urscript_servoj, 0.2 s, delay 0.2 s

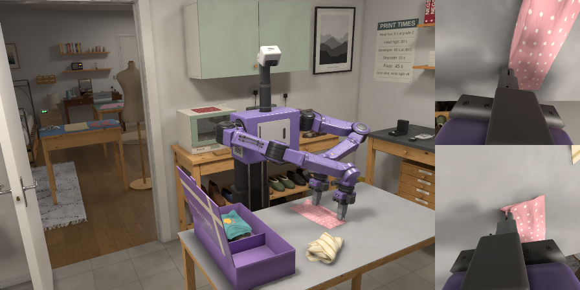R joints 82 -20 67 45 -57 -94 93, 488 119 24, 0 -16 -99, 3 -99 16, 2. L joints 71 55 77 132 -94 -79 106, 321 118 25, 0 -17 -98, 5 -98 17, 2. Torso joints 813. Base. Camera 1524 -966 786, -87 40 -27, 43 90 -5
servoj([1.4281, -0.3471, 1.1665, 0.7915, -0.9900, -1.6446, 1.6185]) # right
rq_move(249) # right
servoj([1.2410, 0.9670, 1.3403, 2.3034, -1.6348, -1.3770, 1.8441]) # left
rq_move(250) # left
set_torso([0.813])
set_base([0.000, 0.000, 0.0000])

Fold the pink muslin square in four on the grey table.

servoj([1.4035, -0.3752, 1.1980, 0.7386, -1.0127, -1.5556, 1.5541]) # right
rq_move(243) # right
servoj([1.2798, 0.9888, 1.3053, 2.3129, -1.6028, -1.4672, 1.8730]) # left
rq_move(255) # left
set_base([0.000, 0.000, -0.0003])
